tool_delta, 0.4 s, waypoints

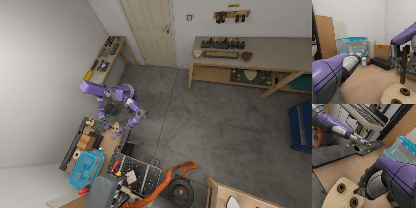R -975 1433 302, 0 100 1, 8 1 -100, 4, tips 16 36 125, 24 54 125, 6 57 126, -10 42 57. L -876 1455 228, -65 75 9, 53 37 76, 30, tips 56 -104 74, 27 -144 97, 4 -153 102, -18 -144 97. Base. Camera 1553, -20 90 38, 98 21 0

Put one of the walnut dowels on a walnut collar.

R543508532500500500496t500506498i499498499m499495498r500500501 L500500500500500500501t500500500i500501500m500500500r500499500 B500500500
